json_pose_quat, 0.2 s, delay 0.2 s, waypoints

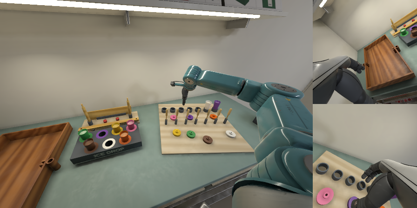R 513 -549 160, 1 0 -100, 57 -82 1, 56, tips 15 11 125, 24 82 125, 7 82 126. L 389 391 315, 0 0 -100, -100 0 0, 96, tips 15 12 123, 21 -106 124, 4 -106 125. Base. Head -38 33. Camera 171 -55 504, 66 -52 -54, -62 -79 0
{"right": {"position": [0.513, -0.549, 0.160], "rotation": [0.002, 0.954, 0.299, 0.003], "gripper": 0.056, "thumb": [0.015, 0.011, 0.125], "index": [0.024, 0.082, 0.125], "middle": [0.007, 0.082, 0.126]}, "left": {"position": [0.389, 0.391, 0.315], "rotation": [0.001, 0.707, -0.707, 0.000], "gripper": 0.096, "thumb": [0.015, 0.012, 0.123], "index": [0.021, -0.106, 0.124], "middle": [0.004, -0.106, 0.125]}, "base": [0.000, 0.000, 0.000], "head": [-0.664, 0.575]}

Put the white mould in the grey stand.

{"right": {"position": [0.485, -0.650, 0.157], "rotation": [0.003, 0.955, 0.297, 0.005], "index": [0.024, 0.083, 0.125]}, "left": {"rotation": [0.000, 0.707, -0.707, 0.000]}, "base": [0.000, 0.000, 0.001]}
